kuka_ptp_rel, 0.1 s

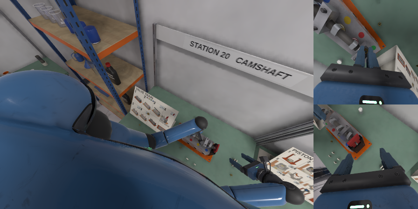R joints 56 -3 109 42 -109 92, 368 -392 206, 45 45 -77, 71 -70 0, 80. L joints -43 14 88 0 -102 72, 400 -90 151, 0 0 -100, -48 88 0, 12. Torso joints 845. Base. Camera 90 31 936, 46 24 -85, 46 -89 0

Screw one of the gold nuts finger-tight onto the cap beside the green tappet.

L: PTP_REL {A1 0.00, A2 0.05, A3 -0.09, A4 0.01, A5 0.00, A6 -12.34}
L: GRIP(0.1)
